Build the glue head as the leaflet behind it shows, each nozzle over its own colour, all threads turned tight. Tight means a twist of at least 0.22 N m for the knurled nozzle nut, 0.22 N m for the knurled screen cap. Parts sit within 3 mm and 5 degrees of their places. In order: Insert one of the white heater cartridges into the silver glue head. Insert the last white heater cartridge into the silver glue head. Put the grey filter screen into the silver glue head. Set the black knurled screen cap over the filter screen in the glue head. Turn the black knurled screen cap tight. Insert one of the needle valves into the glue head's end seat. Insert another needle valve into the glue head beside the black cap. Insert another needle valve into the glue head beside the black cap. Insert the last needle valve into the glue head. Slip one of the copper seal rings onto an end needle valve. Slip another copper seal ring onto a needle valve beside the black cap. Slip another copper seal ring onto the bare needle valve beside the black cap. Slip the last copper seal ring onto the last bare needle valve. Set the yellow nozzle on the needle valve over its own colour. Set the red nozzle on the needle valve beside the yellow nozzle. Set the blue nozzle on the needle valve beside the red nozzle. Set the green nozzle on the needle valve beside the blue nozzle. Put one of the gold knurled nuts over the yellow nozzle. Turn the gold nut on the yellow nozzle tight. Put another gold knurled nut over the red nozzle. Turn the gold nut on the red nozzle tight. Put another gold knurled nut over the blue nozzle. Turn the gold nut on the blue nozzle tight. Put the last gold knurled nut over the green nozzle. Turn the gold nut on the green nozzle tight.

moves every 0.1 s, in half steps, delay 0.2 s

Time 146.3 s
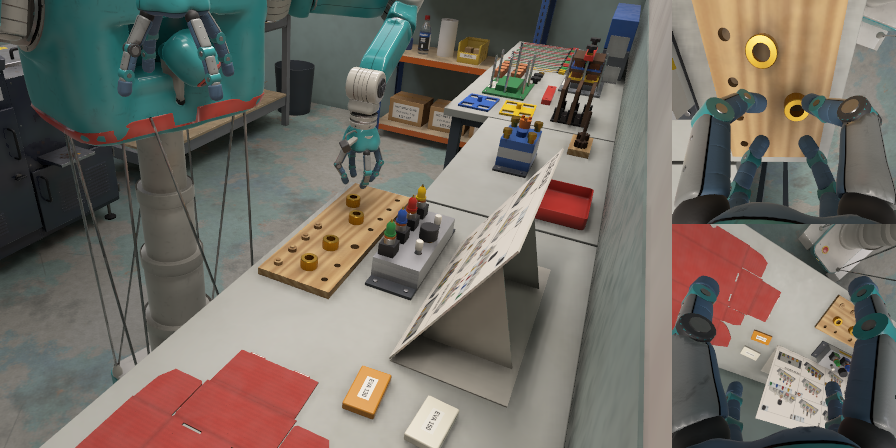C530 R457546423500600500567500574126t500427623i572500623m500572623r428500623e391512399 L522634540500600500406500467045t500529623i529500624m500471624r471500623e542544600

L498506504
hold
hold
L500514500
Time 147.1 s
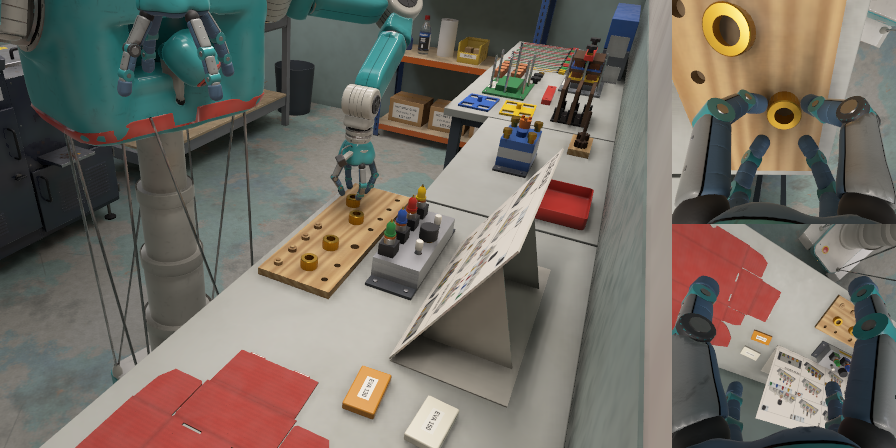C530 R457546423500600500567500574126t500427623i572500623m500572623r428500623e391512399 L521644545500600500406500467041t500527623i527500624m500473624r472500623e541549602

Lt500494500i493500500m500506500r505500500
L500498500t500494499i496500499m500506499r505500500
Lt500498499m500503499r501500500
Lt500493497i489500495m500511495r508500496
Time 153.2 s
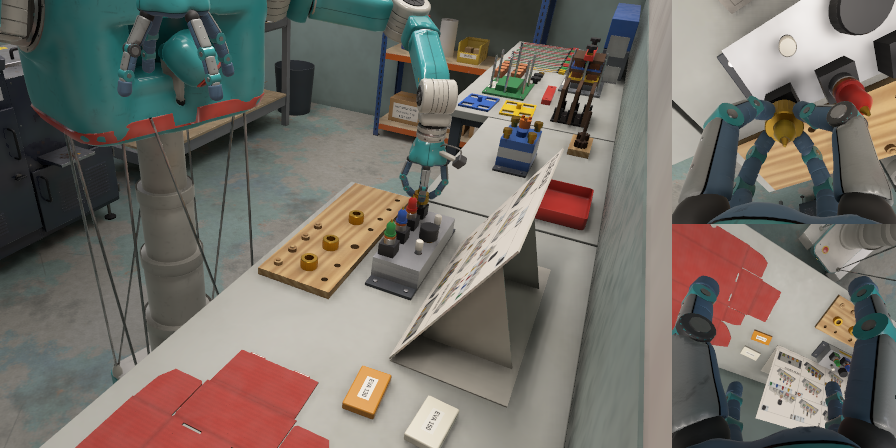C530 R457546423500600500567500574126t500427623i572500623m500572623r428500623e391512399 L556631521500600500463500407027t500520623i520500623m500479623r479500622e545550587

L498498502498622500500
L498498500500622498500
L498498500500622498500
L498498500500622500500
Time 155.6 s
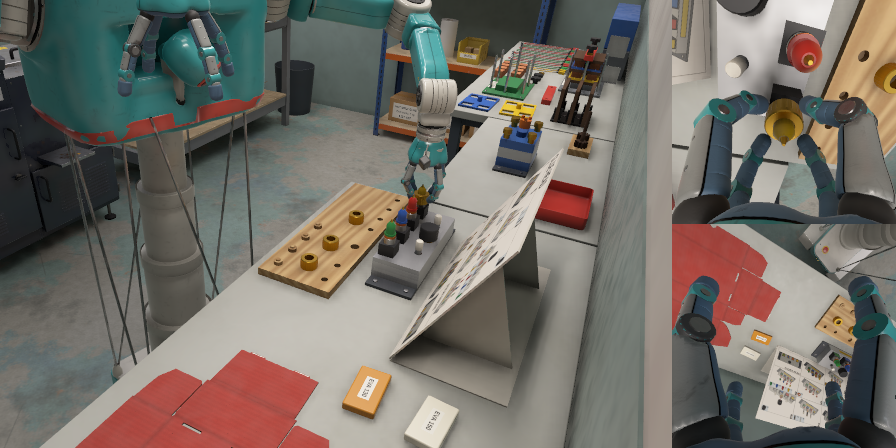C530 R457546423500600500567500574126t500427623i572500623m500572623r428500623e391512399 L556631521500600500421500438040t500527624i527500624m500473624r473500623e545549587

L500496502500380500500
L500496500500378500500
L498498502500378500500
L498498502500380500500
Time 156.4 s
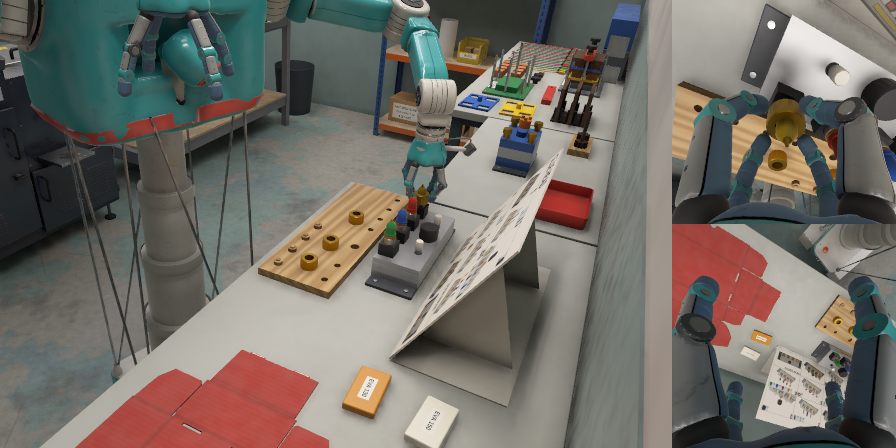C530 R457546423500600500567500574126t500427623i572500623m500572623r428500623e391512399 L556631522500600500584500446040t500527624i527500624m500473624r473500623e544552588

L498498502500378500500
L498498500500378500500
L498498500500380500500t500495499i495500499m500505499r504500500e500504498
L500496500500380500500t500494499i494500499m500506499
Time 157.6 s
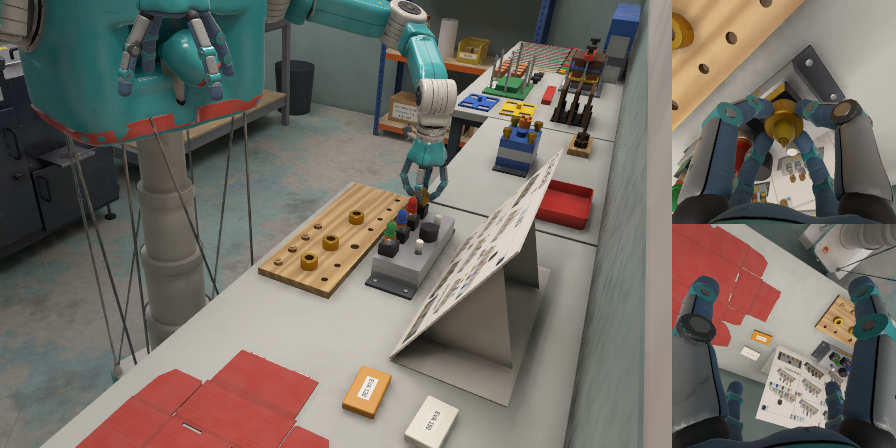C530 R457546423500600500567500574126t500427623i572500623m500572623r428500623e391512399 L556631521500600500536500593029t500521623i521500624m500478623r479500624e543556589

L498496502500616500500
L498496502500622500500m500516493
L498496502500622500500
L498496502500622500500t500488495i482500492m500517492r518500491
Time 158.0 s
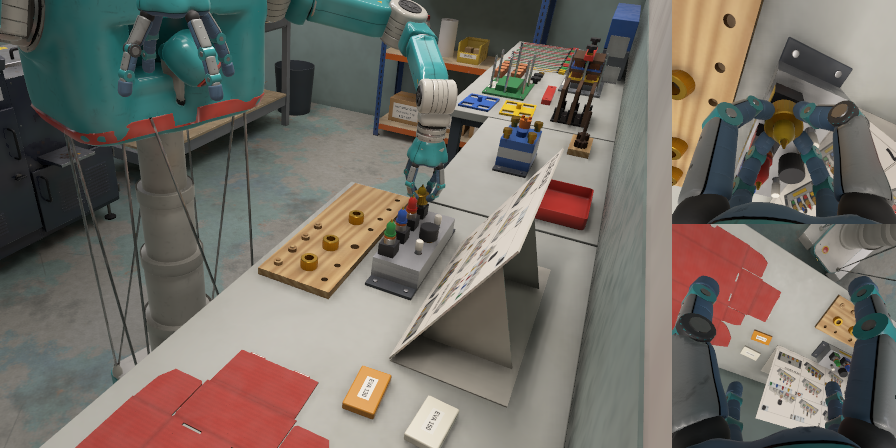C530 R457546423500600500567500574126t500427623i572500623m500572623r428500623e391512399 L556631521500600500587500550028t500520623i520500623m500479623r479500623e543555589

L498496502500620500500t500486494i480500490m500520491r520500490
L498496502500620498500t500485492i478500488m500522489r522500488e502486500
L498496502498622498500t500484492i477500488r523500488
L498496502500622500500
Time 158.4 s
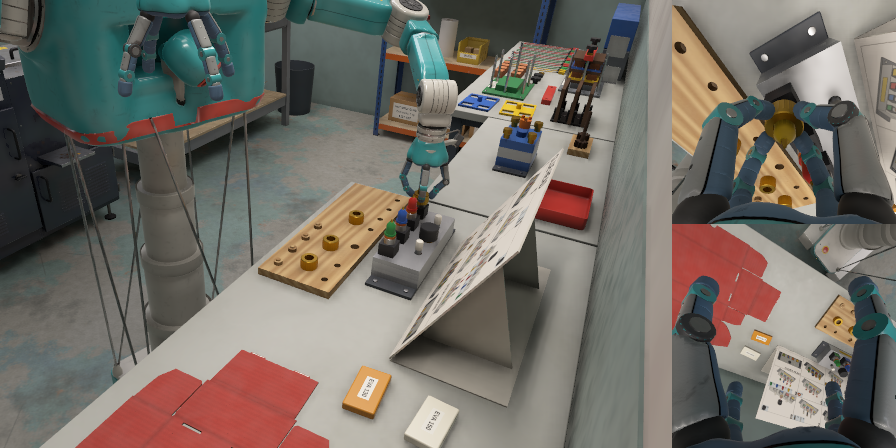C530 R457546423500600500567500574126t500427623i572500623m500572623r428500623e391512399 L556631521500600500593500464027t500520623i520500623m500479623r479500623e544553588

L498496502500622500500
L498496502500622500500
L498496502500622500500
L498496502500622498500
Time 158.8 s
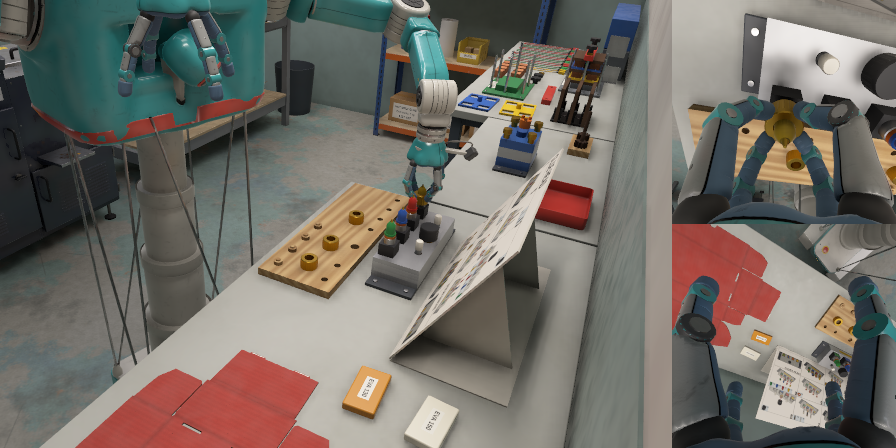C530 R457546423500600500567500574126t500427623i572500623m500572623r428500623e391512399 L556631521500600500530500404027t500520623i520500623m500480623r479500623e544551588

L498496502500622498500e502488500
L498496502500622500500
L498496502500622500500
L498496502500620500500
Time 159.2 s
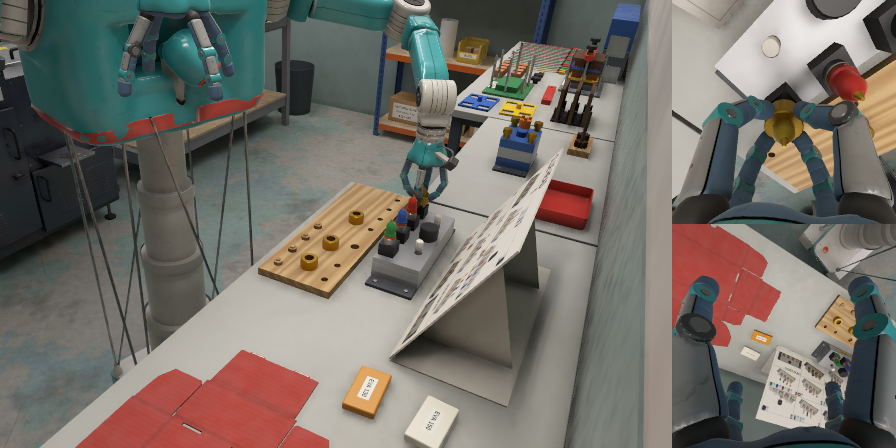C530 R457546423500600500567500574126t500427623i572500623m500572623r428500623e391512399 L556631521500600500453500412027t500520623i520500623m500479623r480500623e545550587

L498496502500620500500
L498496502500622500500
L500496502500622498500e502488496
L500496502500622498500t500488494i482500491m500517492r517500492
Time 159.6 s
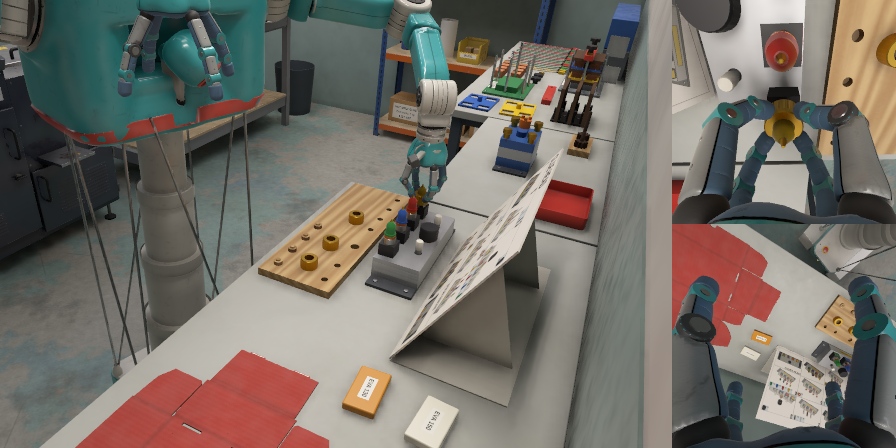C530 R457546423500600500567500574126t500427623i572500623m500572623r428500623e391512399 L556631521500600500400500492027t500520623i520500623m500479623r480500623e545549587

L500496502500622500500t500496498i494500498m500506498r506500498
L500496502500614500500t500501500i501500500m500499500r499500500
L500496502500572500500t500502500i502500500m500498500r498500500
L498496502500528500500t500503500i503500500m500497500r497500500
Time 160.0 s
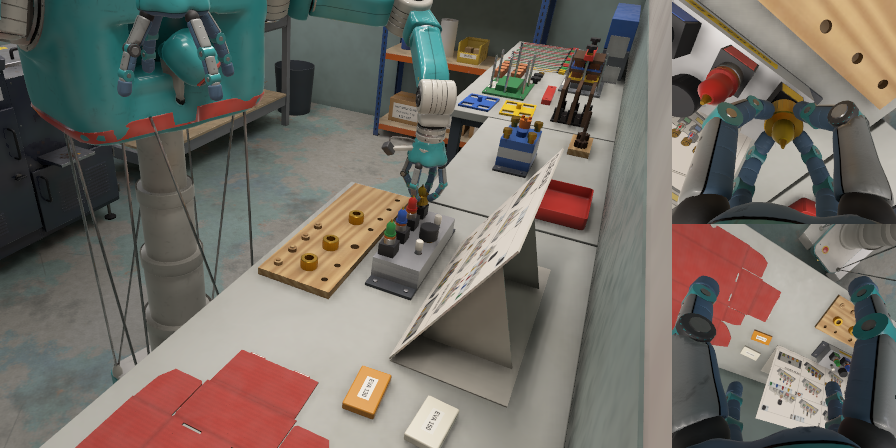C530 R457546423500600500567500574126t500427623i572500623m500572623r428500623e391512399 L556631521500600500431500573029t500521623i521500623m500479623r479500623e545547586

Lt500504500i503500500m500497500r496500500
L498498500t500503500m500497500
Li502500500m500498500
L498498500500490500500t500501500
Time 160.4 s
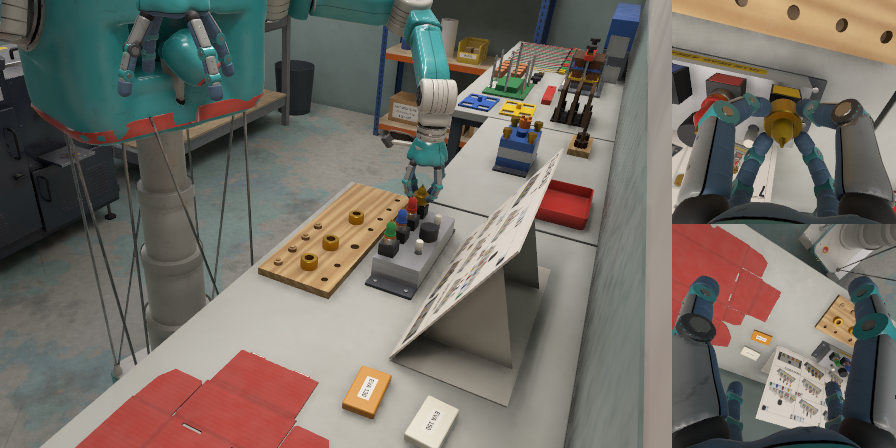C530 R457546423500600500567500574126t500427623i572500623m500572623r428500623e391512399 L556631522500600500449500586036t500525623i525500624m500475623r476500623e545547586

L498498500500450500500
L498498500500406500500
L500498500500384500500
L500498500498378500500
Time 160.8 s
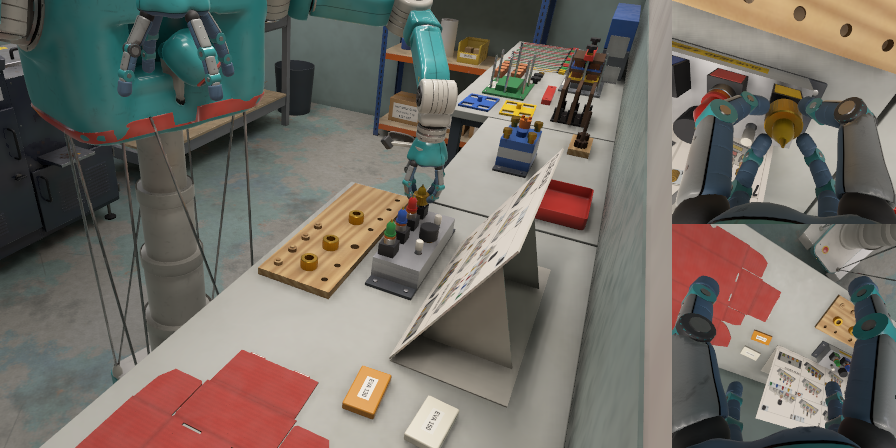C530 R457546423500600500567500574126t500427623i572500623m500572623r428500623e391512399 L556631521500600500429500570039t500526623i526500624m500474623r474500624e545547586

L498498502498378500500
L498496502500378500500e500500502
L500496502500378500500
L500496500500378500500
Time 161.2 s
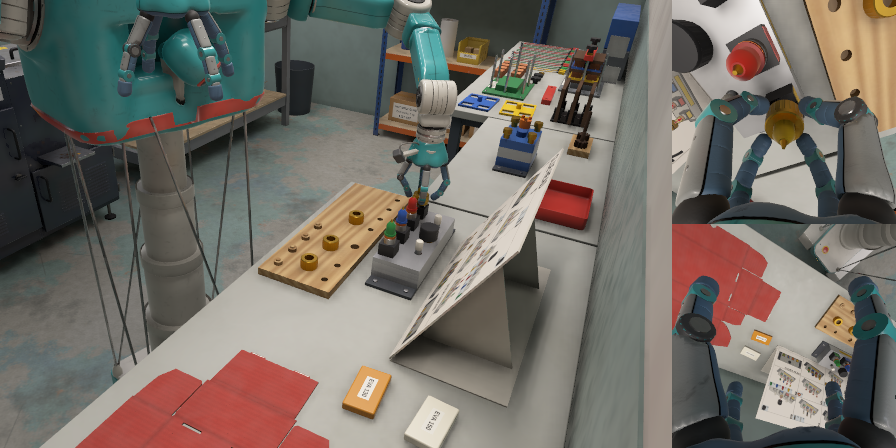C530 R457546423500600500567500574126t500427623i572500623m500572623r428500623e391512399 L556631521500600500401500489039t500526623i526500624m500474623r474500624e545549587

L498498502500378502500
L498498502500378502500
L498498502500380500500
L498498502500380500500
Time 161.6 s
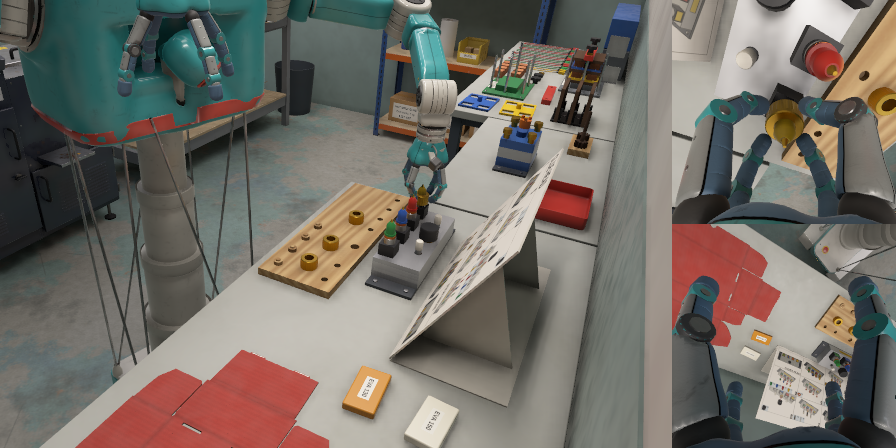C530 R457546423500600500567500574126t500427623i572500623m500572623r428500623e391512399 L556631521500600500438500422039t500526623i526500624m500474623r474500624e545550587

L498496500500378500500
L498496502500378500500e500502498
L498498502500378500500
L500498500500378500500
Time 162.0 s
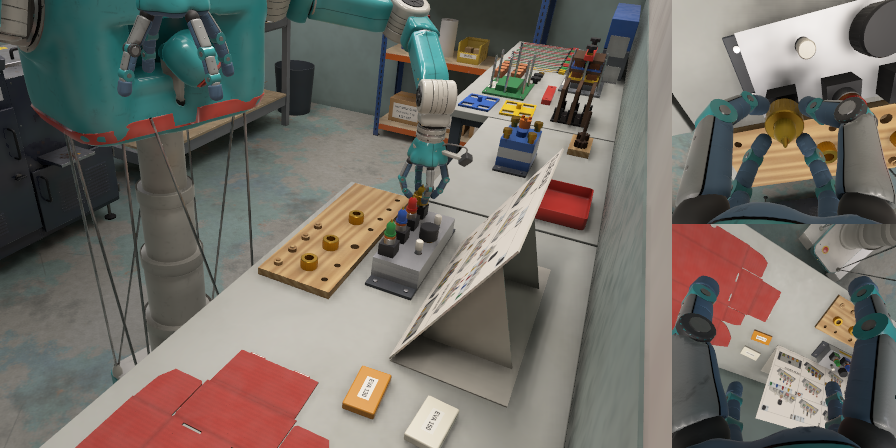C530 R457546423500600500567500574126t500427623i572500623m500572623r428500623e391512399 L556631521500600500532500405039t500526623i526500624m500474623r474500624e544551588

L500498500500378500500
L500496500500378500500
L498498502498378500500
L498498502500380500500
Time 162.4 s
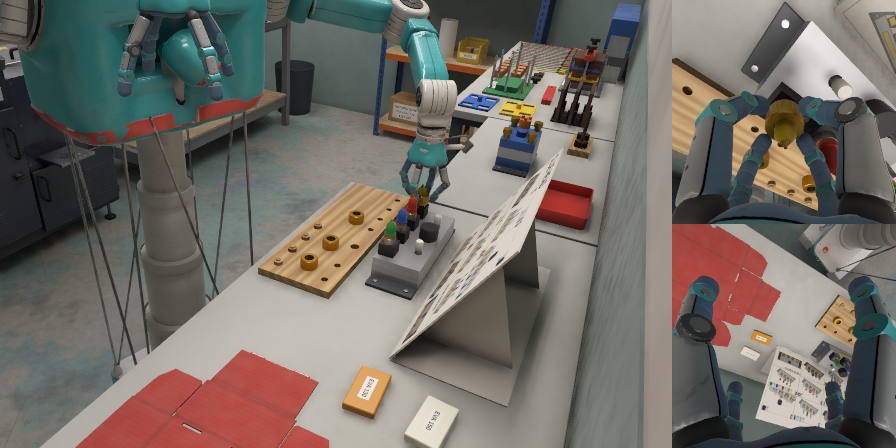C530 R457546423500600500567500574126t500427623i572500623m500572623r428500623e391512399 L556631521500600500594500467039t500526623i526500624m500474623r474500624e544553588

L498496500500380502500
L498498500500378502500t500496500i494500500m500504500r505500500
L500498500500378500500t500495500m500505500r506500500e498504504
L500498500500386500500t500495500i494500499m500505500
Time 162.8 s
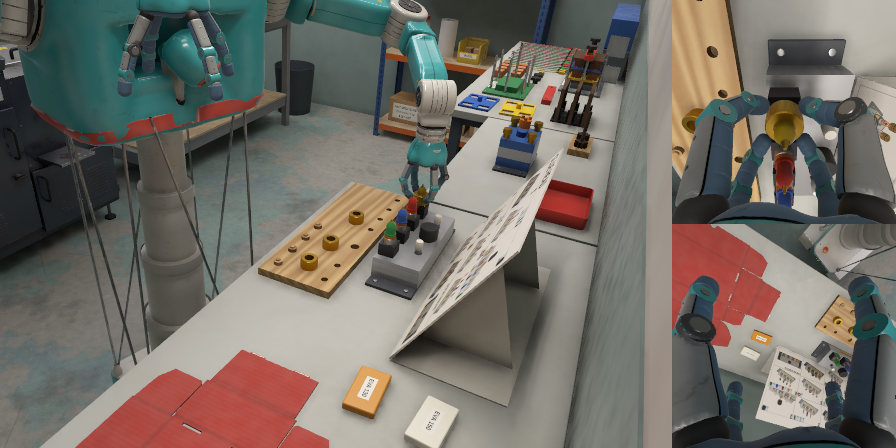C530 R457546423500600500567500574126t500427623i572500623m500572623r428500623e391512399 L556631521500600500585500552039t500526623i526500624m500474623r474500624e543556589

L500496500500428500500t500495500i496500499m500505500r501500499
L498496502500474500500t500499500m500502500r503500499
Lt500493497i488500495m500510496r512500495
Lt500488493i480500490m500519490r520500490
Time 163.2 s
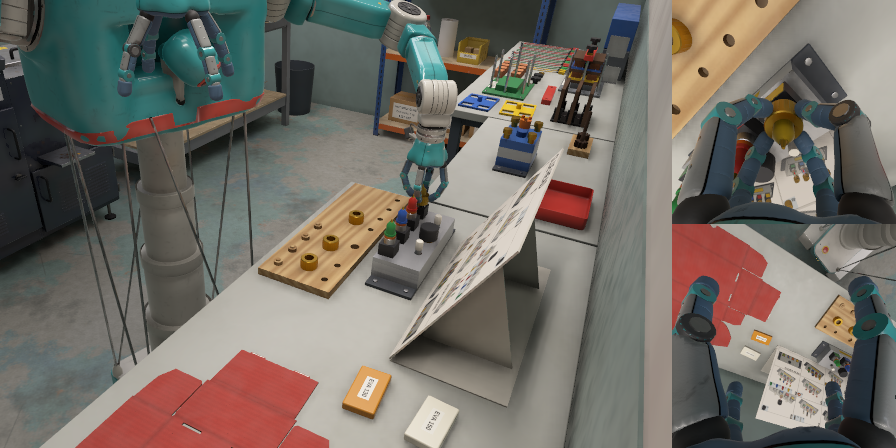C530 R457546423500600500567500574126t500427623i572500623m500572623r428500623e391512399 L556631521500600500536500593030t500521624i522500624m500478624r478500624e543556589

L500498500500508500500t500487493i479500489m500520489r521500489
L498496500500550500500t500490495i483500492m500516492r517500492
L498496502500594498500
L498496502500616498500
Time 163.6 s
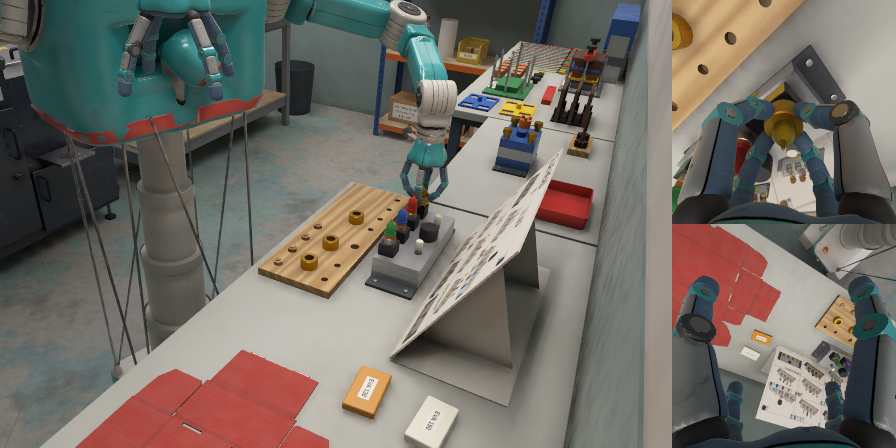C530 R457546423500600500567500574126t500427623i572500623m500572623r428500623e391512399 L556632521500600500537500593028t500520622i520500623m500479623r480500623e543556589

L498496502500620500500
L498496502500622500500
L498496502500622500500t500489495i482500492m500517492r518500492
L498496502500622498500t500488494i480500490m500519490r520500490e504486496
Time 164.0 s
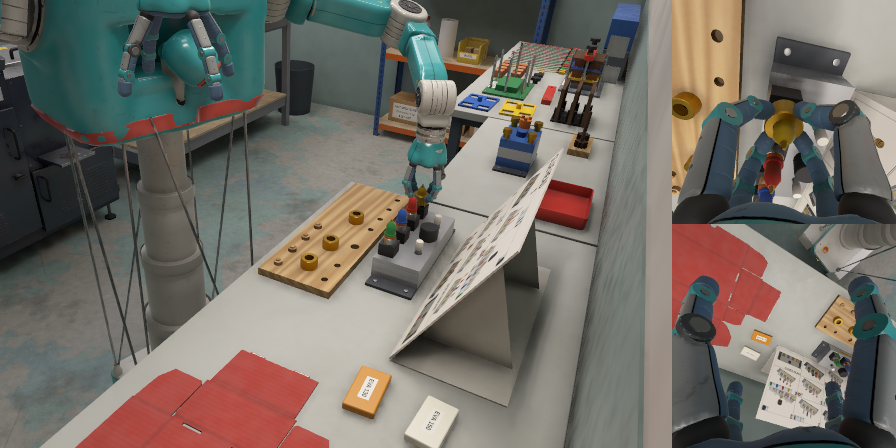C530 R457546423500600500567500574126t500427623i572500623m500572623r428500623e391512399 L556632521500600500596500530028t500520622i520500623m500479623r479500623e543555589

L498496502500622498500t500486493i478500488m500521489r522500489
L498496502500622500500t500490496i483500493m500515493r517500493
L498496502500622500500t500489495i481500491m500517492r519500491
L498496502500622498500t500490495i483500492m500515493r517500492
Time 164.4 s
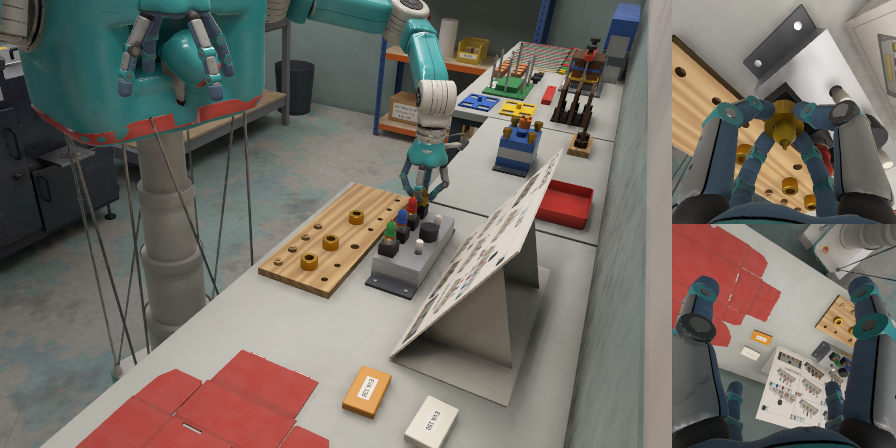C530 R457546423500600500567500574126t500427623i572500623m500572623r428500623e391512399 L556632521500600500583500444028t500520622i520500623m500479622r480500623e544552588

L498496502500622498500
L498496502500622500500t500488495i481500491m500517492r519500491
L498496502500622500500t500490495i483500492m500515493r517500492
L498496502500620498500e502488498
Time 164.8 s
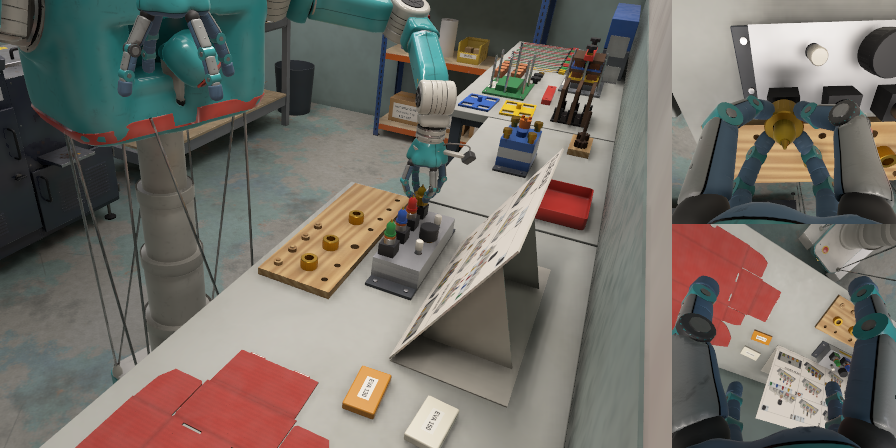C530 R457546423500600500567500574126t500427623i572500623m500572623r428500623e391512399 L556632521500600500507500400028t500521622i520500623m500479623r479500623e544551588

L498496502500622498500t500489495i482500492m500516493r518500492
L498496502500622500500t500487494i480500490m500518491r520500490
L500496502500622500500
L500496500500622500500t500490496i483500492m500515493r516500493
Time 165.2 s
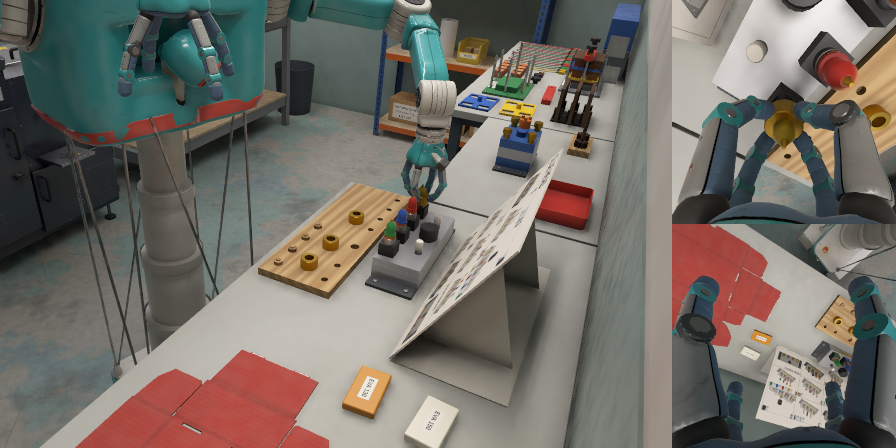C530 R457546423500600500567500574126t500427623i572500623m500572623r428500623e391512399 L556632521500600500435500424028t500520622i520500623m500479623r480500623e545550587

L500496500500620498500
L500496500500620498500
L500496500500622500500t500492497i487500495m500512495r513500495e502488496
L500496500500622500500t500497499i495500499m500504499r504500499
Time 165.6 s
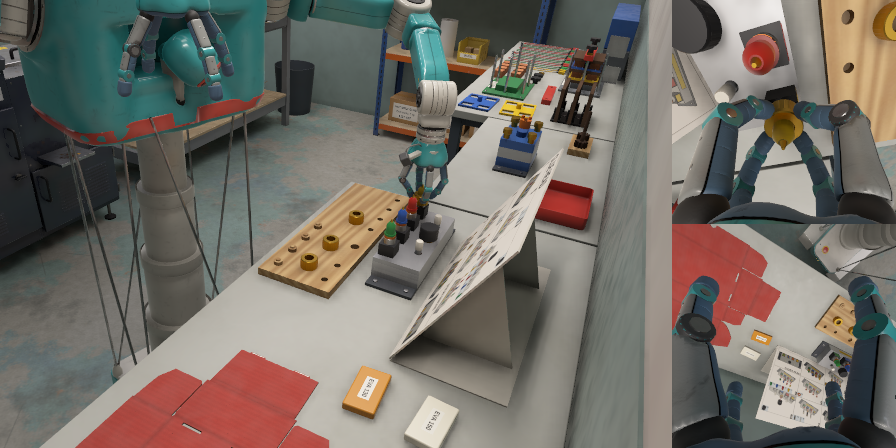C530 R457546423500600500567500574126t500427623i572500623m500572623r428500623e391512399 L556632521500600500400500503028t500521623i520500623m500479623r480500623e545549587

L500496502500614500500t500501500i501500500m500499500r499500500
L498496502500572498500t500502500i502500500m500498500r498500500
L498498500500528500500t500503499i503500499m500497499r497500499
Lt500503499i503500499m500497499r497500499
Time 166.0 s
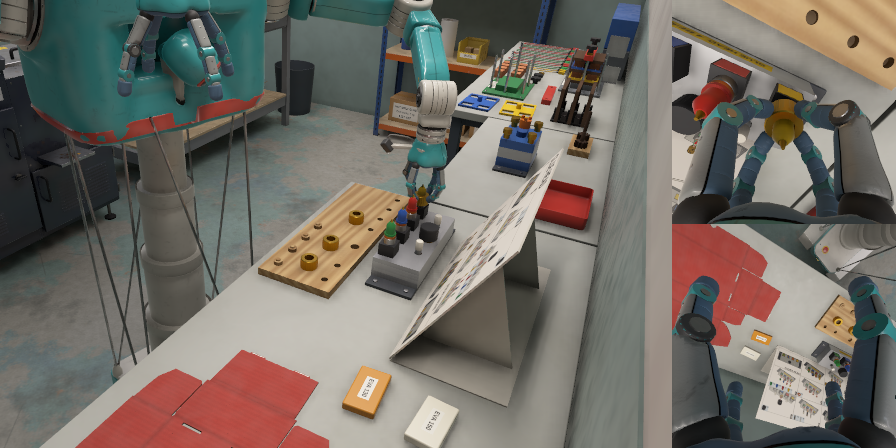C530 R457546423500600500567500574126t500427623i572500623m500572623r428500623e391512399 L556632521500600500444500583031t500522623i522500624m500478623r478500624e545547586

Lt500502500
L498498502500492500500i503500500m500498500r497500500
L498498502500450500500t500501501m500499501
L500498502500404500500i501500500m500499501
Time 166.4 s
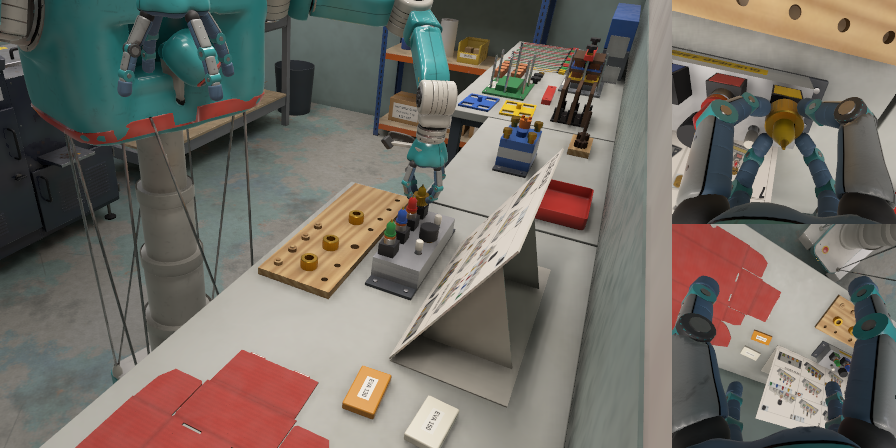C530 R457546423500600500567500574126t500427623i572500623m500572623r428500623e391512399 L556632521500600500448500585037t500525622i525500623m500475622r475500623e545547586

L500496500500384500500t500501500
L498496500500380500500
L498498502500378500500
L498498502500378500500e500502500
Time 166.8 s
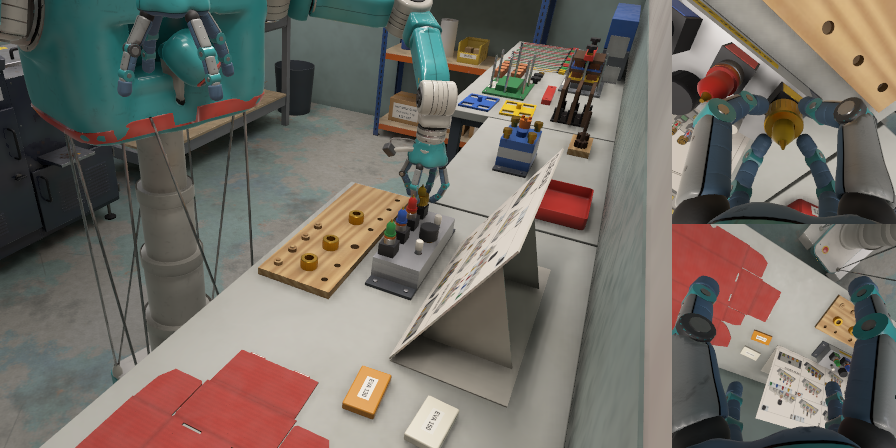C530 R457546423500600500567500574126t500427623i572500623m500572623r428500623e391512399 L556632521500600500410500543039t500526623i526500623m500474623r474500623e545548586

L498496500498380500500
L498496500498378500500
L500498502500378500500
L500498502500380500500
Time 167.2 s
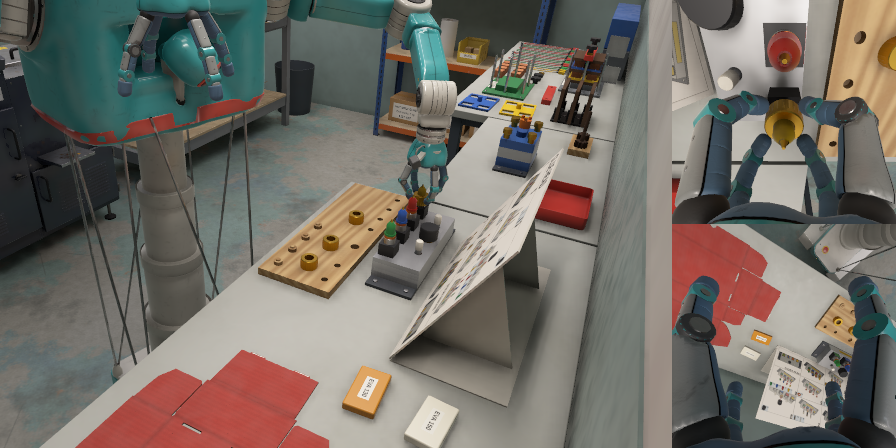C530 R457546423500600500567500574126t500427623i572500623m500572623r428500623e391512399 L556632521500600500415500447039t500526623i526500623m500474623r474500623e545549587

L498498502500380500500
L498496502500378502500
L498496502500378502500
L498498502500378500500e500500500
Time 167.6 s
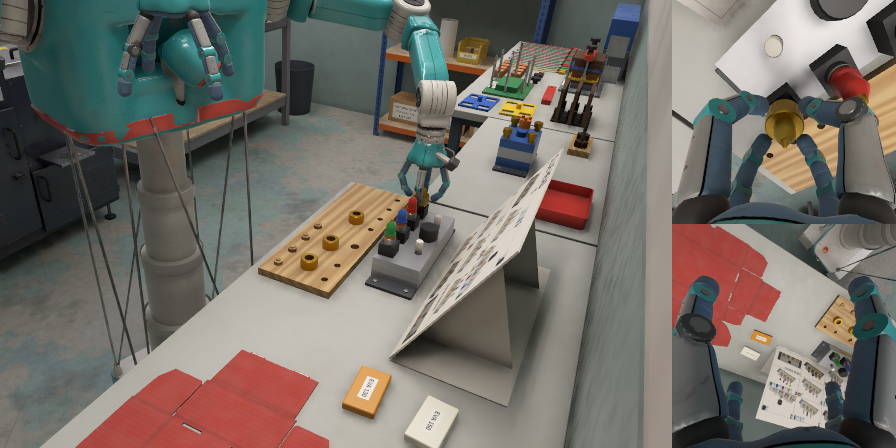C530 R457546423500600500567500574126t500427623i572500623m500572623r428500623e391512399 L556632521500600500477500403039t500526623i526500623m500474623r474500623e544551588

L498498500500378500500
L500496500500378500500
L498498502500378500500
L500498502500378500500
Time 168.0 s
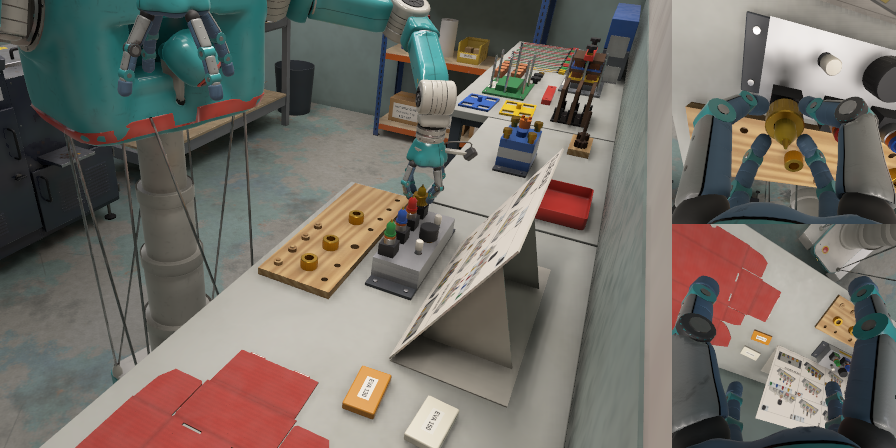C530 R457546423500600500567500574126t500427623i572500623m500572623r428500623e391512399 L556631521500600500562500421039t500526623i526500623m500474623r474500623e544551588

L498498500500380500500
L498496500500380500500
L498496500498378500500
L500498500498378502500t500496500i496500500m500504500r503500500
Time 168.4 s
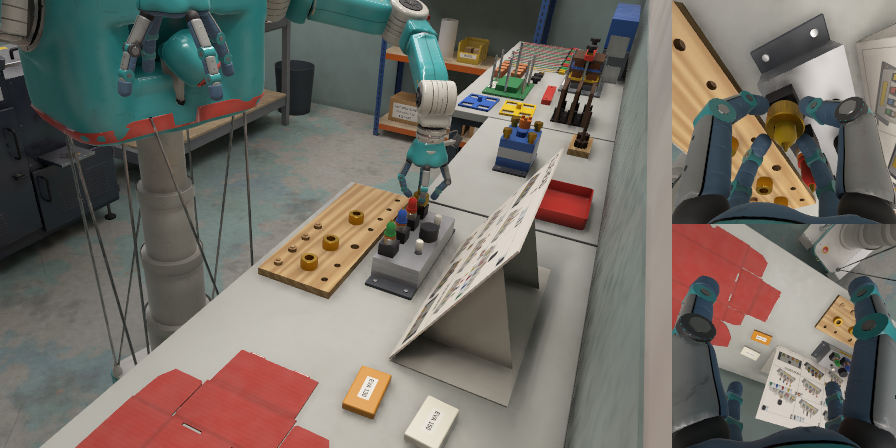C530 R457546423500600500567500574126t500427623i572500623m500572623r428500623e391512399 L556632521500600500600500510039t500526623i526500623m500474623r474500623e544554589

L500498500500378502500i495500500m500505500r504500500
L498498502500386502500t500496500i495500500m500505500
L498498502500428500500t500496500i495500500m500505500r504500500
L500496502500474500500t500495500i495500500m500505500r504500500
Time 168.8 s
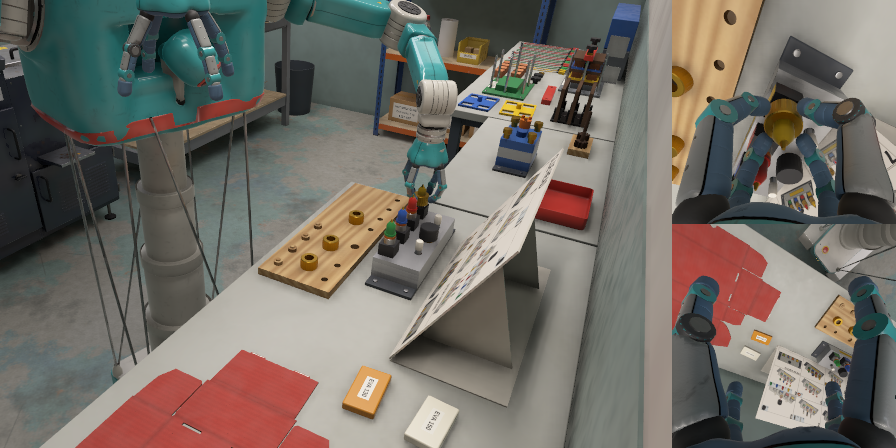C530 R457546423500600500567500574126t500427623i572500623m500572623r428500623e391512399 L556632521500600500563500577034t500524623i524500623m500476623r475500623e543556589

L500496500t500501500i499500500m500501500r502500500
Lt500495498i491500496m500510496r508500497e502492498
Lt500489494i482500491m500519490r516500492
Lt500483492i476500487m500524487r522500488
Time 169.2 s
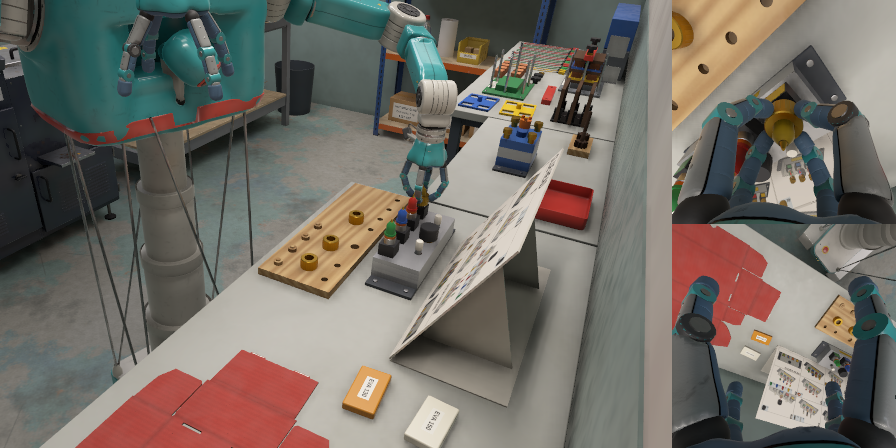C530 R457546423500600500567500574126t500427623i572500623m500572623r428500623e391512399 L556632521500600500536500593031t500522624i522500624m500478624r478500623e543557589

L500496502500508498500r521500489
L500496502500548498500t500485493i478500488
L500496502500594498500
L500496502500616500500
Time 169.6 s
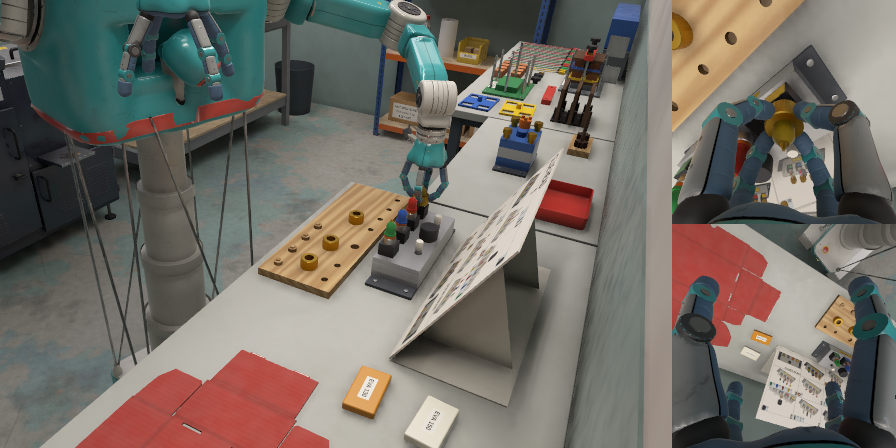C530 R457546423500600500567500574126t500427623i572500623m500572623r428500623e391512399 L556632521500600500542500591027t500520623i520500623m500480623r479500622e543556589

L500496502500622500500
L498496502500622498500
L498496502500622498500
L498496502500622498500
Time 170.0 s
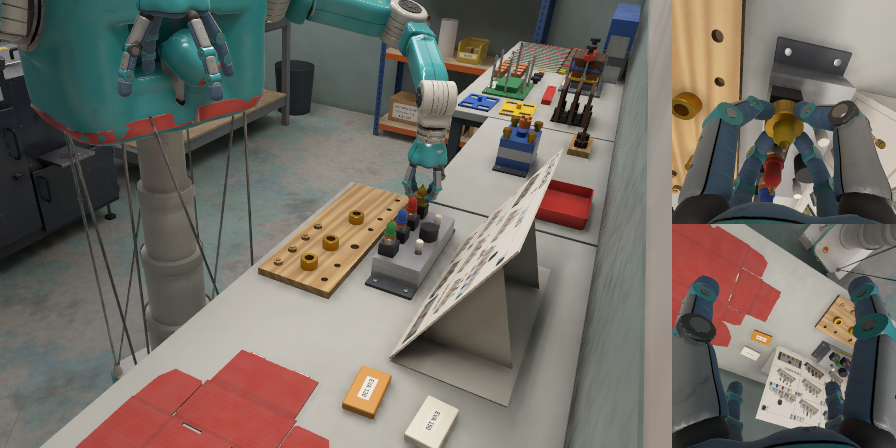C530 R457546423500600500567500574126t500427623i572500623m500572623r428500623e391512399 L556632521500600500596500529027t500520623i520500623m500480623r479500622e543554589

L498496502500622500500
L498496502500622500500e504486496
L498496502500622498500
L498496502500622498500
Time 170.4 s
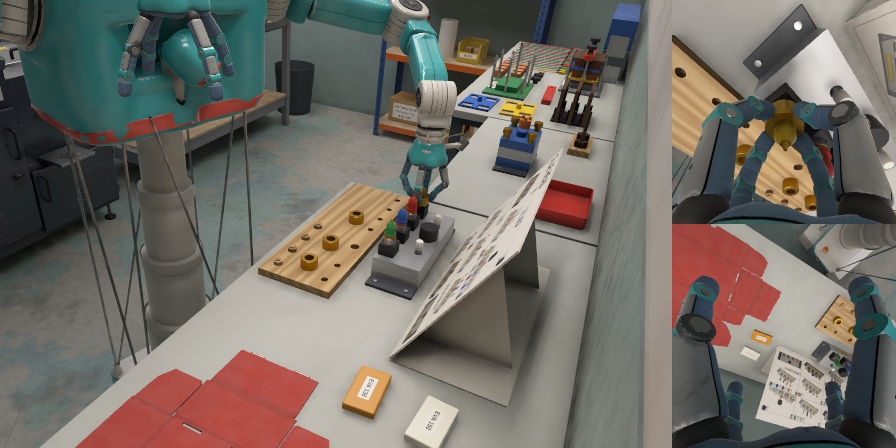C530 R457546423500600500567500574126t500427623i572500623m500572623r428500623e391512399 L556632521500600500583500444027t500520623i520500623m500480623r479500622e544552588

L498496502500620500500
L498496502500620500500
L498496502500622500500
L498496502500622498500
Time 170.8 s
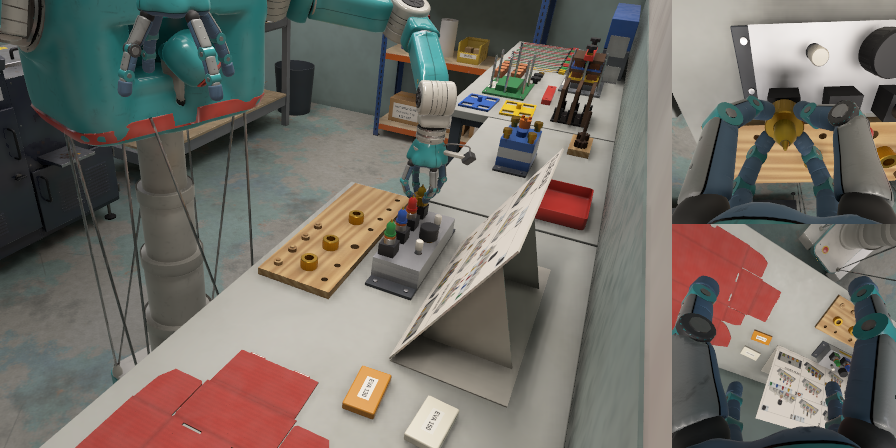C530 R457546423500600500567500574126t500427623i572500623m500572623r428500623e391512399 L556632521500600500508500400027t500520623i520500623m500480623r479500622e544551588

L498496502500622498500
L498496502500622500500e502488498
L498496502500622500500
L498496502500622500500
